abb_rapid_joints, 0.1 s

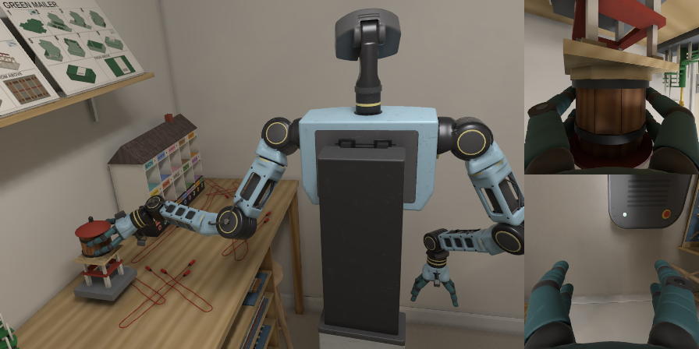R joints -6 33 -45 91 20 -64 -48, 264 -198 728, 0 0 -100, 0 100 0, 112, tips 19 -66 131, 19 66 131, -19 66 131, -19 -66 131. L joints -28 19 78 81 -29 -50 -22, -80 834 1041, -47 81 -35, -87 -50 0, 81, tips 18 47 131, 19 -50 132, -19 -52 132, -19 48 132. Torso joints 861. Base. Camera -1011 -87 1681, 87 32 -36, 31 -95 -8
T_ROB_R: MoveAbsJ [-6.2,32.7,-44.7,90.6,20.1,-63.5,-48.2], vmax, fine, tool0;
T_ROB_R: g_MoveTo 111.7;
T_ROB_R: Set_thumb [18.6,-65.9,131.1];
T_ROB_R: Set_index [18.6,65.7,131.2];
T_ROB_R: Set_middle [-18.6,65.7,131.2];
T_ROB_R: Set_ring [-18.6,-65.7,131.2];
T_ROB_L: MoveAbsJ [-28.4,19.3,77.8,81.3,-28.7,-50.3,-22.1], vmax, fine, tool0;
T_ROB_L: g_MoveTo 80.8;
T_ROB_L: Set_thumb [18.4,46.9,131.3];
T_ROB_L: Set_index [18.6,-50.1,132.1];
T_ROB_L: Set_middle [-18.6,-51.5,131.7];
T_ROB_L: Set_ring [-18.6,48.3,131.5];
Set_torso [860.6];
Set_base [0.0,0.0,0.0];

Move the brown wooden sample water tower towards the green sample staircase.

T_ROB_R: MoveAbsJ [-6.2,32.8,-44.7,90.4,20.3,-63.3,-48.4], vmax, fine, tool0;
T_ROB_L: MoveAbsJ [-33.5,22.2,83.0,72.7,-23.6,-42.6,-23.3], vmax, fine, tool0;
T_ROB_L: g_MoveTo 66.4;
T_ROB_L: Set_thumb [18.5,8.4,124.3];
T_ROB_L: Set_index [18.6,10.2,115.4];
T_ROB_L: Set_middle [-18.6,11.1,114.4];
T_ROB_L: Set_ring [-18.6,-12.2,111.3];
